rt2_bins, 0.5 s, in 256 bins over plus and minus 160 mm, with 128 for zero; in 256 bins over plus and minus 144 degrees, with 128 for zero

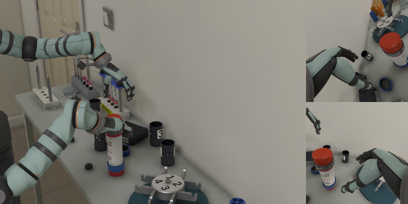R 447 -144 1027, 12 57 -81, 99 -16 3, 76, tips 13 -5 104, 18 83 105, 3 83 105. L 525 61 1060, 0 0 -100, -78 62 0, 72, tips 13 3 104, 18 -81 105, 4 -82 105. Base. Camera 131 -1403 1712, 31 86 -41, 94 -34 -2

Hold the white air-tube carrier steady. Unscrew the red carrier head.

0 137 157 93 144 127 124 15 128 128 128 128 128 128 128 128 128 119 109 131 128 128 110 29 128 128 128 128 128 128 128 128 128 128 128 128
